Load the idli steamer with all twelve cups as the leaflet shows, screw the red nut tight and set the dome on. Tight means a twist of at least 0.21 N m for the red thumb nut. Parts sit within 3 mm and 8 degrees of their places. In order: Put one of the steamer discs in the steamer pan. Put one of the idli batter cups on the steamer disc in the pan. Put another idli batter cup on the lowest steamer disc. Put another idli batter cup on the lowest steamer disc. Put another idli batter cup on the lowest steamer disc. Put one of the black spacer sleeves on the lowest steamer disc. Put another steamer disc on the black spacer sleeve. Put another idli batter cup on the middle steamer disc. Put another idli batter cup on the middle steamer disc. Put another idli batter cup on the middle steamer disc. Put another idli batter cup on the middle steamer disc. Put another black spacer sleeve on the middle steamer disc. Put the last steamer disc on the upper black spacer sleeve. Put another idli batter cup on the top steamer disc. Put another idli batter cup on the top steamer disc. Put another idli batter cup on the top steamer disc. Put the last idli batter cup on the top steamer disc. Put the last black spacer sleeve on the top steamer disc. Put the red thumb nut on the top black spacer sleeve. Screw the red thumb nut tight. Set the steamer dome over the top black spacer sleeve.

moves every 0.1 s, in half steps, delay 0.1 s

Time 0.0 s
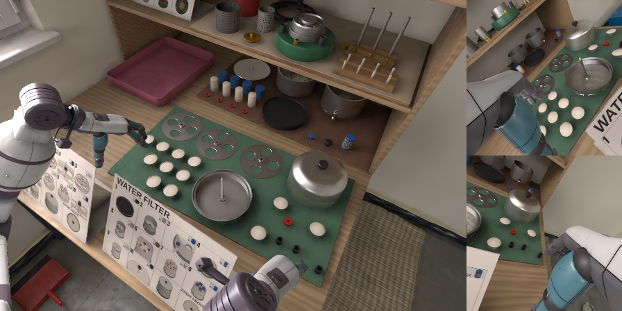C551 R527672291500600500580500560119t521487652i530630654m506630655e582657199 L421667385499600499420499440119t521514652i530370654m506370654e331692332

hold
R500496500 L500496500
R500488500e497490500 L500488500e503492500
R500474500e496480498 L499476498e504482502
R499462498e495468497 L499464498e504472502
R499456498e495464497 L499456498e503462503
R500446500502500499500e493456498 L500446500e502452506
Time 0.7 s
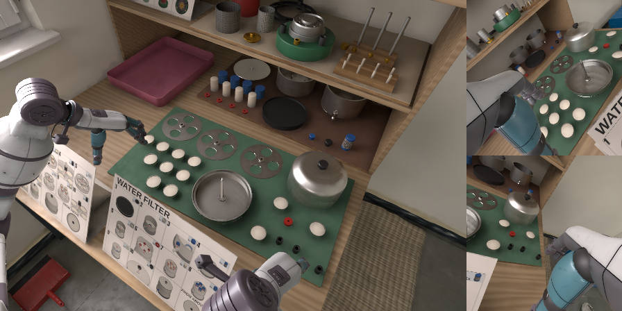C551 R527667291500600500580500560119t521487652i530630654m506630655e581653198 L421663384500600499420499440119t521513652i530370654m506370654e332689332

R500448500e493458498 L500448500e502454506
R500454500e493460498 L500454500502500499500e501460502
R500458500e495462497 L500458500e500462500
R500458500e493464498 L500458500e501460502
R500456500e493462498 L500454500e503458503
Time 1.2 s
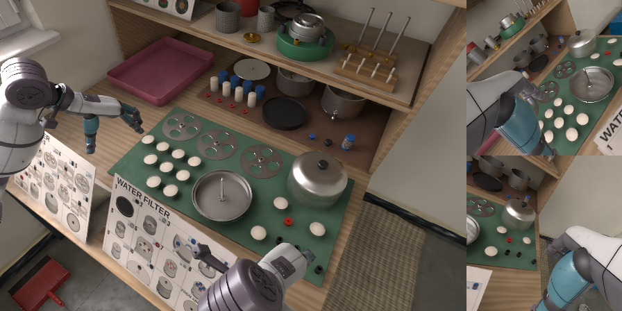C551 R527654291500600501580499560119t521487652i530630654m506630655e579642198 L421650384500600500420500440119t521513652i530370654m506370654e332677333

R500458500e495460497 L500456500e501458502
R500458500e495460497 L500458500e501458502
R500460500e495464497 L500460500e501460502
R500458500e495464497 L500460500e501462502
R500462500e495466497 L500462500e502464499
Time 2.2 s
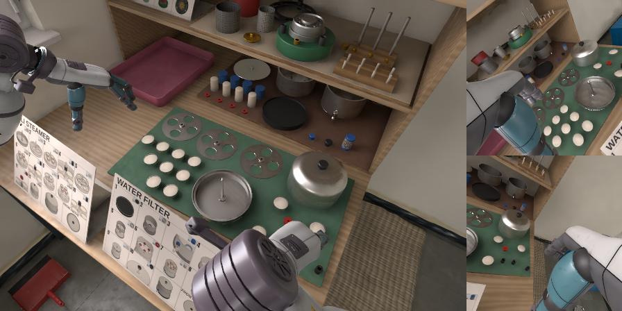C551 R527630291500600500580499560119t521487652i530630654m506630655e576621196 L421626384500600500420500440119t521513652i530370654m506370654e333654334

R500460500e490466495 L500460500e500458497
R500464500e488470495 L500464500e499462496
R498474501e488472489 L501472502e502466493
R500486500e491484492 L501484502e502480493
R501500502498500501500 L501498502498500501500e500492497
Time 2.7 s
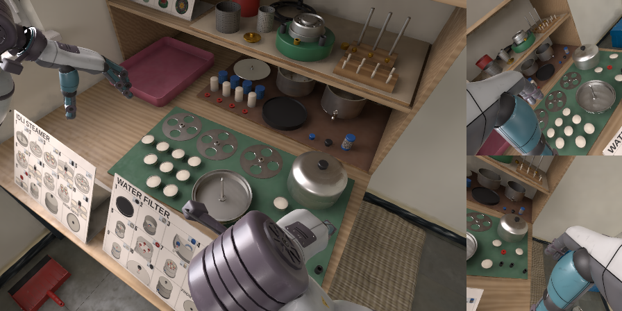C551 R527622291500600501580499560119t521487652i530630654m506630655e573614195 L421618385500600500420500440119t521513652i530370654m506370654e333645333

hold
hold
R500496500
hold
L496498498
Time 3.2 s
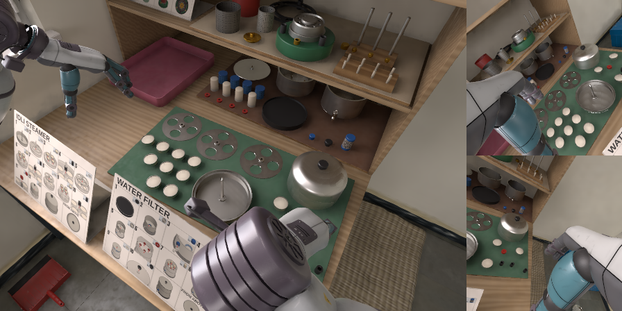C551 R527622292500600500580500560119t521487652i530630654m506630655e573614194 L422618385499600499420499440119t521513652i530370654m506370654e333644333

L477504498500504503500e487500490
L453508498501508507500e474500482
L426512497502512511500e475512477
L410516496502514514500e483526475
L401518495500516516500
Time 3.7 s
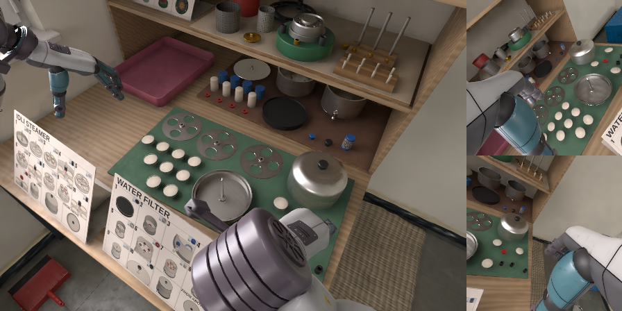C551 R527622291500600500580500560119t521487652i530630654m506630655e573614194 L410620384494600501416495445119t521514652i530370654m506370654e329648328

L400518497500518516500
L400518497500518518500
L400518497500516518500e461500467
L398518495500516518500e442486457
L398518495502516517500e434476451
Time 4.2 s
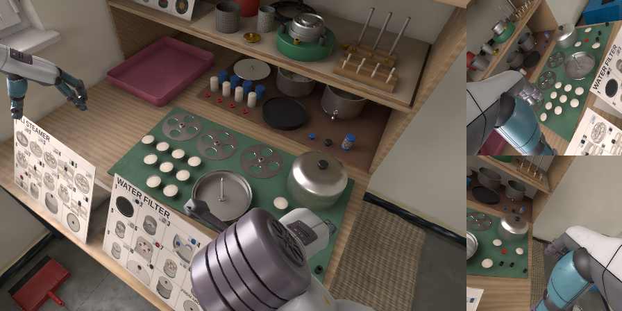C551 R527622292500600500580500560119t521487652i530630654m506630655e573614194 L384625383481598503411484458119t521514652i530370654m506370654e321651319

L398518495502518517500e436476450
L400518497502518517500e440476449
L400518497500516516500e446478449
L402518497500514516500e450476451
L417516495499514514500e455478454
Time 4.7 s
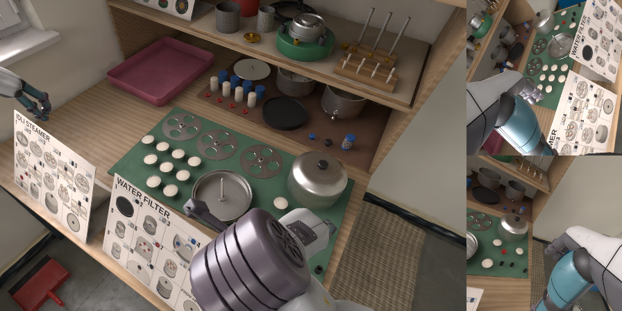C551 R527622291500600500580500560119t521487652i530630654m506630655e573614194 L357629382469595509408472472119t521514652i530370654m506370654e306646306

L438510495501510510500e463476463
L466504497501506507500e478484477
hold
hold
hold
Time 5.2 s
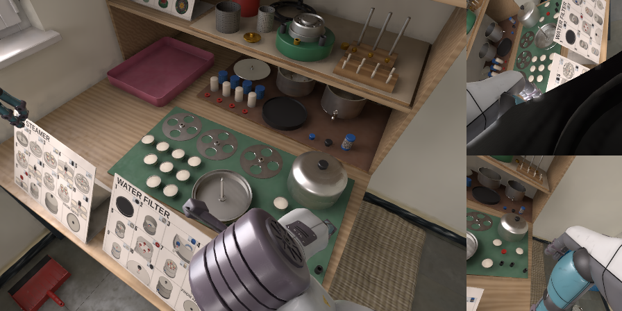C551 R527622291500600500580500560119t521487652i530630654m506630655e573614194 L345631381463592511408466478119t521514652i530370654m506370654e301643300

L496502498499492498500e488490489
L489504494497482497500e476480476
L481506490495472497500e471474469
L477506488493468495500e471474467
L475508487493464495500e470474462
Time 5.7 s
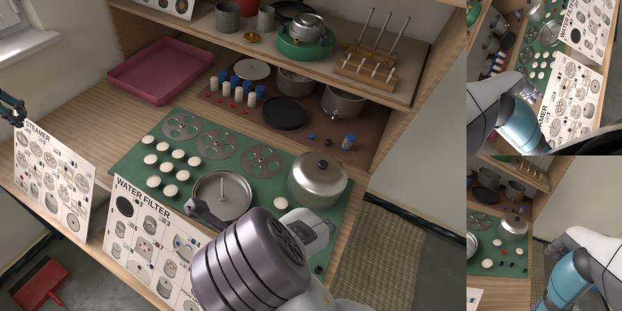C551 R527622291500600500580500560119t521487652i530630654m506630655e573614194 L343632380463593505411467469119t521514652i530370654m506370654e298640297

L474508488493464495500e470476459
L474510488493464495500e472472461
L474508488493464495500e472468461
L474508488493464495500e472468458
L473508487493464495500e473468457
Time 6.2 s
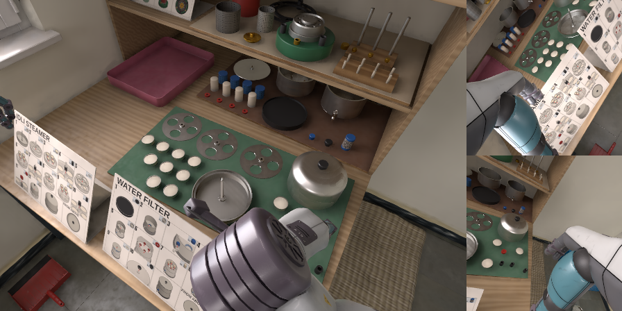C551 R527622291500600500580500560119t521487652i530630654m506630655e573614194 L337634376468594487424467444119t521514652i530370654m506370654e290632287

L475508487493464495500e481480466
L474508488495466497500
L478508490495470497500
L484506493497478497500
L490504495499488498500
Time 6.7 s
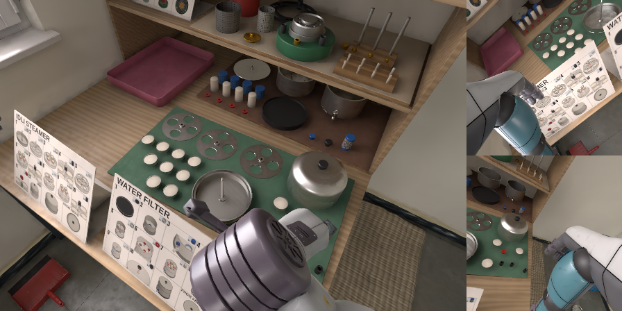C551 R527622291500600500580500560119t521487652i530630654m506630655e573614194 L331636373478594474444465425119t521514652i530370654m506370654e286628279

hold
hold
hold
L523494502502504499500
L548486504503510495500
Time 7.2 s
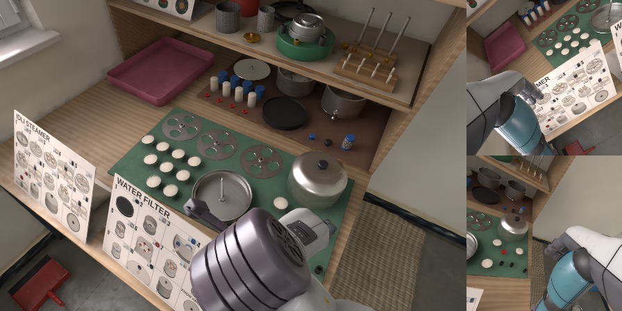C551 R527622291500600500580500560119t521487652i530630654m506630655e573614194 L330637372480594472447465422119t521514652i530370654m506370654e286629278

L576476506505516493500
L595474506506518492500
L604472508508520491500e518496545
L603474506506520489500e519490547
L603474506506520489500e519488547
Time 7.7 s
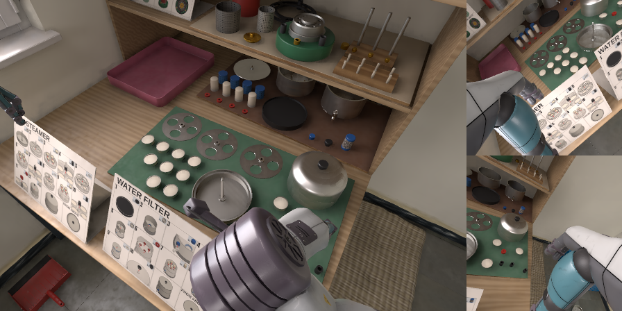C551 R527622291500600500580500560119t521487652i530630654m506630655e573614194 L352630374482596480434473430119t521514652i530370654m506370654e289629287

L603478506506520489500
L603480506509520489500
L604480508508520488500
L604482508506520489500
L604484508506520489500e526480549
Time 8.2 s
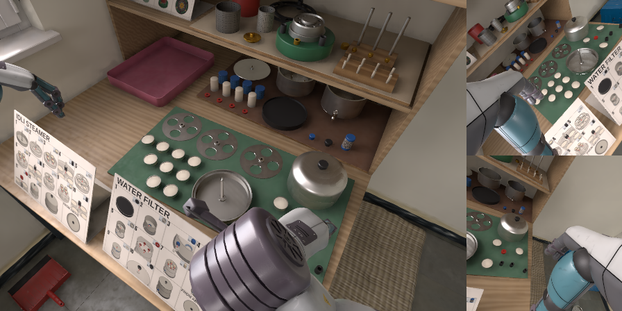C551 R527622291500600500580500560119t521487652i530630654m506630655e573614194 L379625376488599489421484441119t521514652i530370654m506370654e295626300

L604488508509520489500e525476544
L603490506508520488500
L603490506508520488500
L602494508506520489500
L586494508506518492500
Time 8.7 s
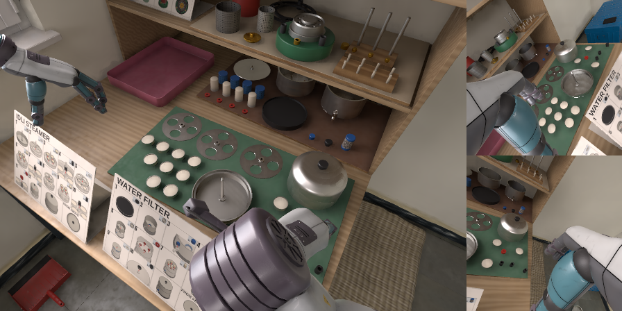C551 R527622291500600500580500560119t521487652i530630654m506630655e573614194 L407622378495600497410495456119t521514652i530370654m506370654e303620313

L565498505505512493500
L534498503503506495500
L511500501
hold
hold
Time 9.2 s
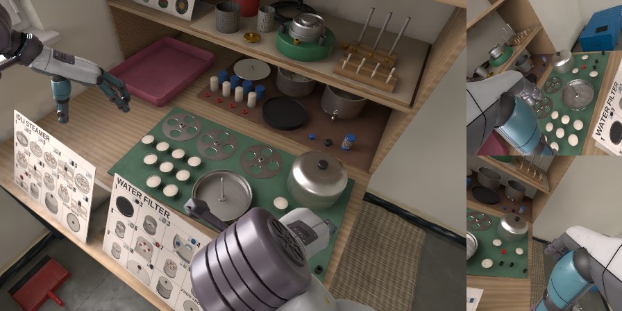C551 R527622291500600500580500560119t521487652i530630654m506630655e573614194 L418621379499600500407499463119t521514652i530370654m506370654e308617320

hold
hold
hold
L500502500
hold
L503504500499502498500
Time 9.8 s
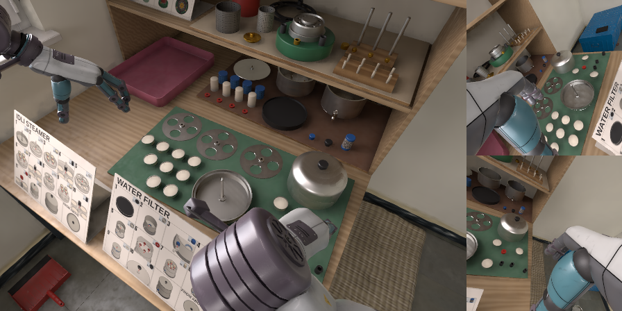C551 R527622291500600500580500560119t521487652i530630654m506630655e573614194 L418622380499600500407499463119t521514652i530370654m506370654e308617319

L504504499
L506506500499500498500
L506506500499500498500
L506508500e505512503
L506508500499502498500
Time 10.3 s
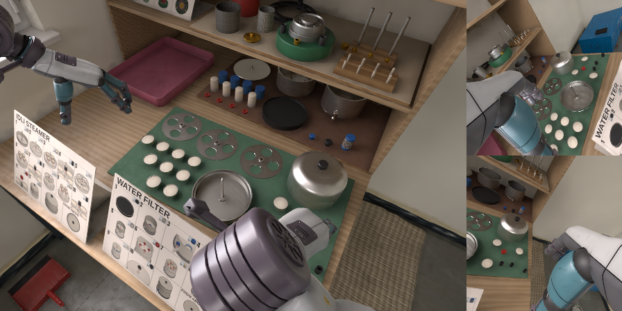C551 R527622291500600500580500560119t521487652i530630654m506630655e573614194 L420623379500600499407500464119t521514652i530370654m506370654e308618320

L507510502497502497500
L508510501497502497500e505512503
L510512499497502497500
L510510499497502497500
L511512501497502497500e505510503
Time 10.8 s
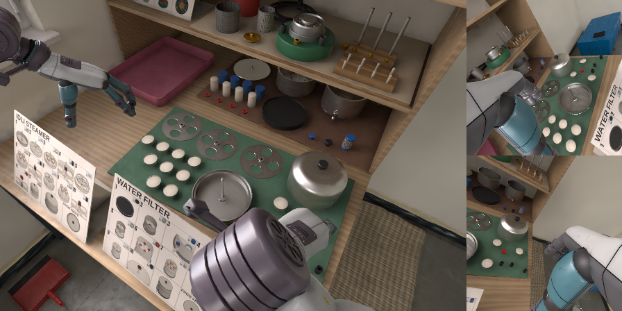C551 R527622291500600500580500560119t521487652i530630654m506630655e573614194 L422625379502600497406501465119t521514652i530370654m506370654e309620320

L513512500497502497500e511518506
L514514498496502495500e511514506
L516514500496502495500e505512503
L517516498496502495500e511516506
L519514497496504495500e511516506
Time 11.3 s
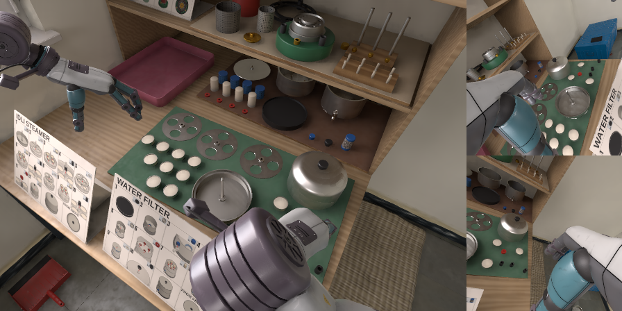C551 R527622291500600500580500560119t521487652i530630654m506630655e573614194 L426629379506600494406503467119t521514652i530370654m506370654e312624322

L520516499e512514508
L520516499497504497500e512514508
L521516497496504495500e511516506
L524516498495504494500e511514506
L524516498496504495500e515518508
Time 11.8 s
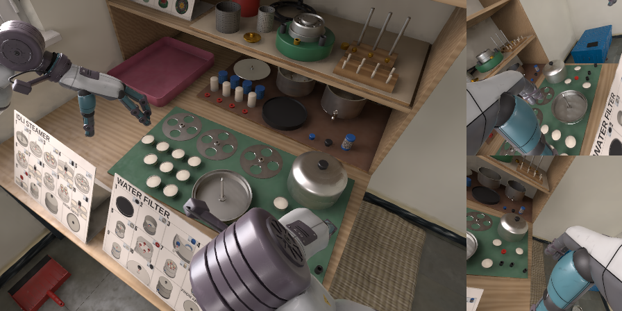C551 R527622291500600500580500560119t521487652i530630654m506630655e573614194 L430633379508599491405505470119t521514652i530370654m506370654e314627323

L526516496496504495500e515520508
L529516497496504495500e516518510
L530518495496504495500e516518510
L532514494496506495500e518516511
L532516494496506495500e520518511
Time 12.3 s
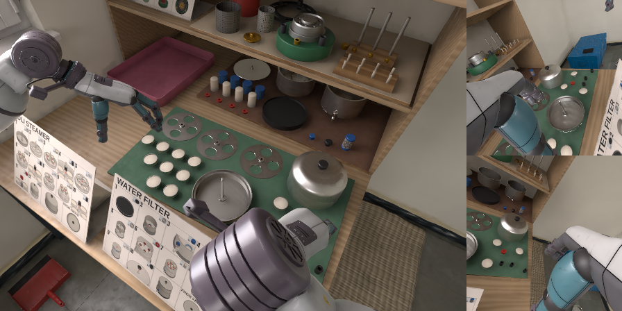C551 R527622291500600500580500560119t521487652i530630654m506630655e573614194 L438637377512598487404508473119t521514652i530370654m506370654e318631326

L534514494495506494500e520516511
L536514493495506494500e520516511
L538516492496506495500e522514513
L538514492498506494500e520514511
L539512490498506494500e525514513
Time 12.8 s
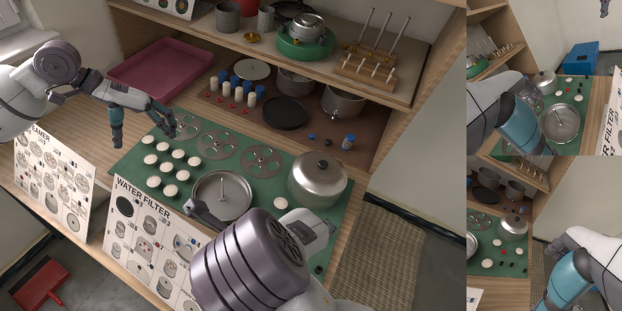C551 R527622291500600500580500560119t521487652i530630654m506630655e573614194 L447641375515597482403511478119t521514652i530370654m506370654e324634330

L539512490496506495500e525514513
L541512489496506495500e526514515
L542510488497506497500e526512515
L542512488499508496500e529514515
L542506488498508494500e529508515
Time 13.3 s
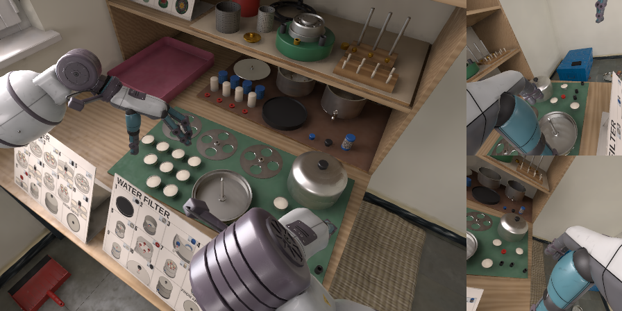C551 R527622291500600500580500560119t521487652i530630654m506630655e573614194 L457644372517596478402513483119t521514652i530370654m506370654e330637333

L544510486496508495500e526508515
L544508486497506497500e530506516
L544508486499506496500e530506516
L545504485499508496500e530504516
L544506483499508496500e530502516
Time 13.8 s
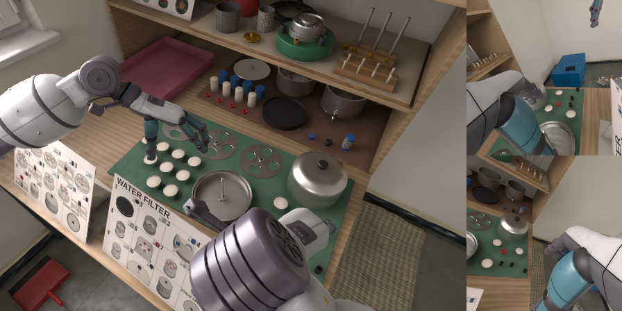C551 R527622291500600500580500560119t521487652i530630654m506630655e573614194 L470646368518595475402516491119t521514652i530370654m506370654e339638339

L544504483500508497500e530498516
L544504483499508498500e530496516
L542502485499508498500e531494518
L542504485500506497500e527494516
L541504483500506497500e526492515
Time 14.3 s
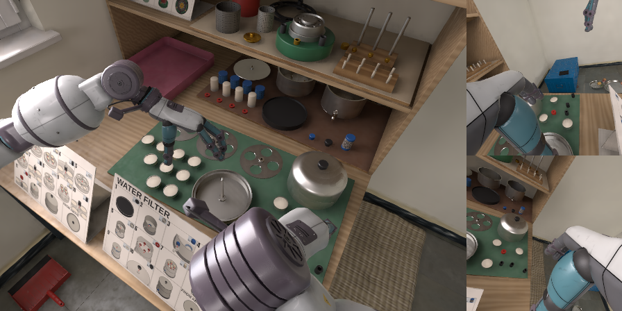C551 R527622291500600500580500560119t521487652i530630654m506630655e573614194 L481647364517595473402517498119t521514652i530370654m506370654e347637344

L541500483500506497500e527488516
L538500483502508499500e527486516
L537502484502508499500e527486516
L536498487502506499500e526482515
L534500487503506500500e526482515
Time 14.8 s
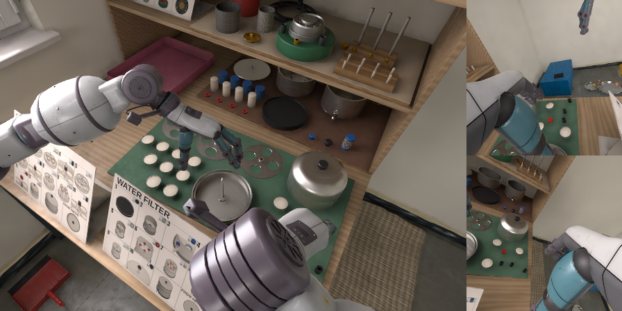C551 R527622291500600500580500560119t521487652i530630654m506630655e573614194 L491648360517595473402518504119t521514652i530370654m506370654e354634347

L532500485503506500500e526480515
L531500487503506500500e523478515
L531498490503504500500e522476513
L528498489503504500500e522476513
L528498489503506500500e520476511
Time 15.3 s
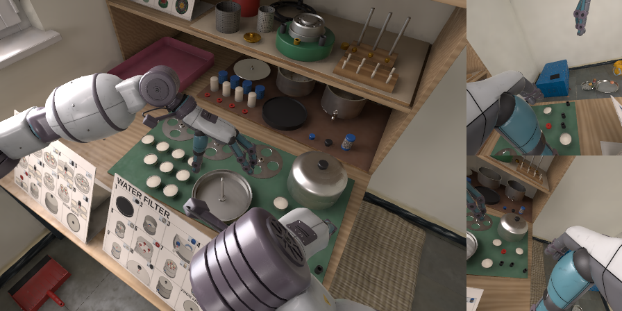C551 R527622291500600500580500560119t521487652i530630654m506630655e573614194 L499648357514596474402517510119t521514652i530370654m506370654e360629351

L525500492503506500500e520474511
L525496495504504502500e518472511
L522500495504502502500e516474510
L520498496504502502500e515474508
L519496497506504500500e515470508
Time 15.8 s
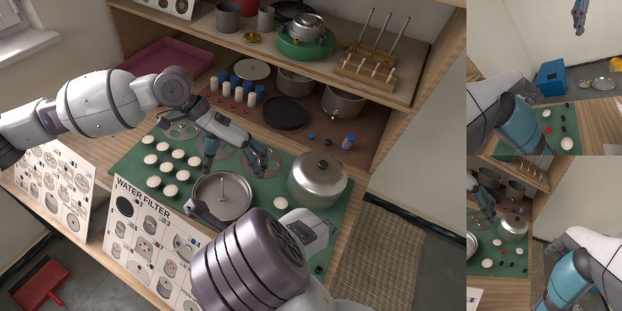C551 R527622291500600500580500560119t521487652i530630654m506630655e573614194 L505648355512596476402515514119t521514652i530370654m506370654e366623354

L516498497506504500500e515470508
L514498498504502502500e511474506
L513498502505502503500e511470506
L511498504505502503500e511470506
L511498504505502503500e510470505
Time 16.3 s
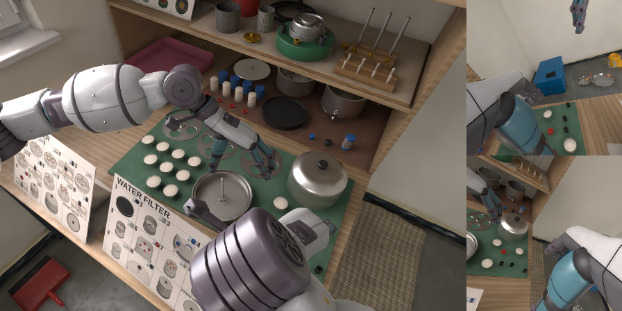C551 R527622291500600500580500560119t521487652i530630654m506630655e573614194 L509647355509598480402513518119t521514652i530370654m506370654e370615356

L510498505504500502500e505470503
L508496506506500500500e505470503
L504498507505500503500e505472503
L505496509505500503500e508472503
L503494510505500503500e504472502
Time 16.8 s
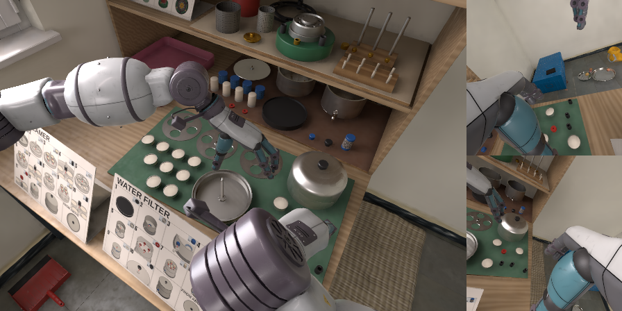C551 R527622291500600500580500560119t521487652i530630654m506630655e573614194 L511647357507599485402509519119t521514652i530370654m506370654e372608357

L503498510504500502500e507474502
L502496511506500500500e500472500
L499498511507500502500e500474500
L498496513e500474500
L498498513504498502500e503478500
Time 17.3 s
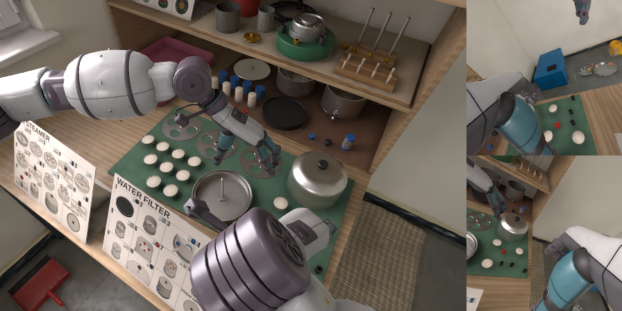C551 R527622291500600500580500560119t521487652i530630654m506630655e573614194 L512646360505599490402506519119t521514652i530370654m506370654e373599357

L497494515504498502500e499474498
L496496514505498503500e502474499
L496496514505498503500e499476498
L495498512e499478498
L496496514504498502500e499480498
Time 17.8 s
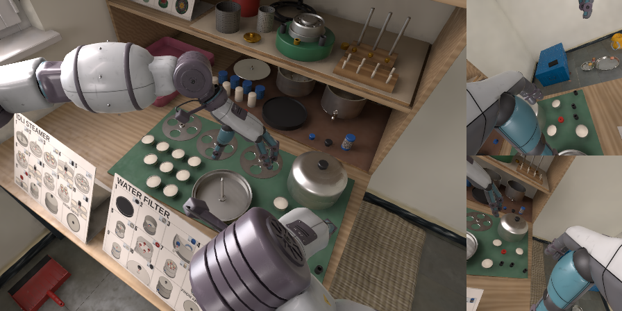C551 R527622291500600500580500560119t521487652i530630654m506630655e573614194 L511645363503600493402504518119t521514652i530370654m506370654e373594357

L495494515504498502500e499484498
L493498514504498502500e499484498
L495494512e499484498
L495496512504498502500e502484499
L495498512e502484499
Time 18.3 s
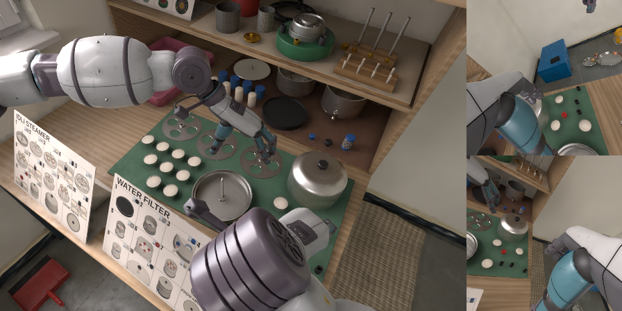C551 R527622291500600500580500560119t521487652i530630654m506630655e573614194 L510644367502600496401502517119t521514652i530370654m506370654e373590357

L495496512503498500500e499486498
L494500511503498500500e499488498
L495498510e496488498
L497494508503500500500e499486498
L495498507e500494500
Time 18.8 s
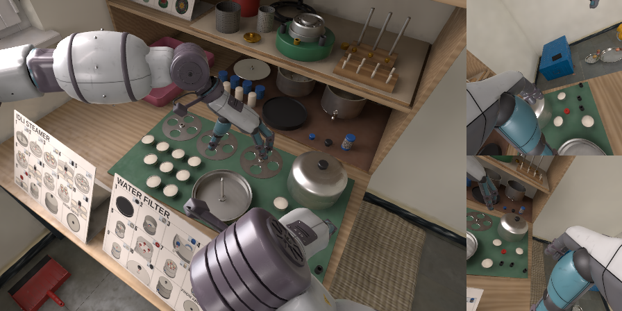C551 R527622291500600500580500560119t521487652i530630654m506630655e573614194 L508643370501600499401501515119t521514652i530370654m506370654e372585356

L495498507501498502500e500496500
L495498507501498502500e500494500
L497498505e500494500
L498498504e500494500
Le500496500
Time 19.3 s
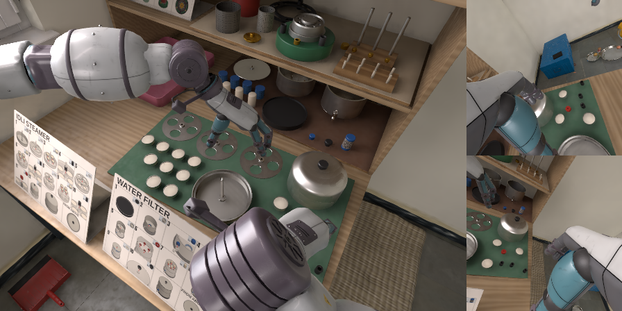C551 R527622291500600500580500560119t521487652i530630654m506630655e573613194 L507643372500600500401500515119t521514652i530370654m506370654e371584356

L500498503
L498500501501500502500
hold
hold
hold
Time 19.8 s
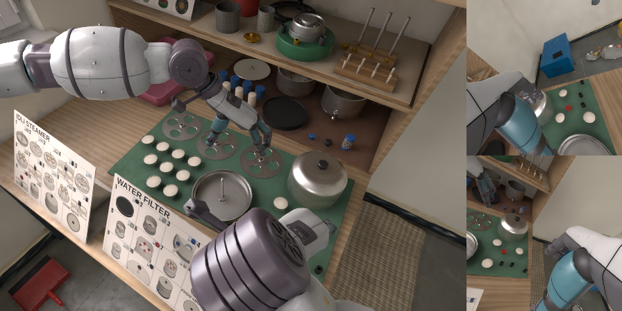C551 R527622291500600500580500560119t521487652i530630654m506630655e573613194 L507643373499600501401499515119t521514652i530370654m506370654e372584356

B501501501
B505506506
B512514513
B518522520
B523529525
B526533529
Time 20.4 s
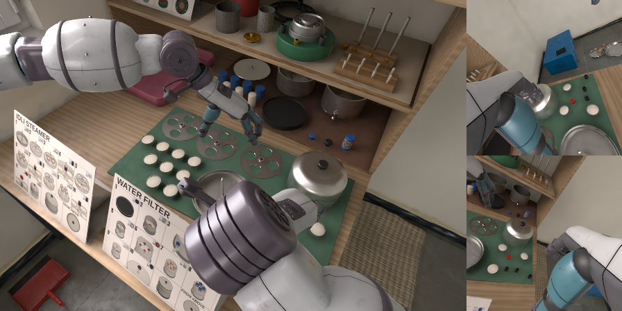C551 R522622307500600500577500564119t521487652i530630654m506630655e573613212 L498642387499600501400499510119t521514652i530370654m506370654e363584364

B528535531
B527534531
B525532529
B522527525
B517521519
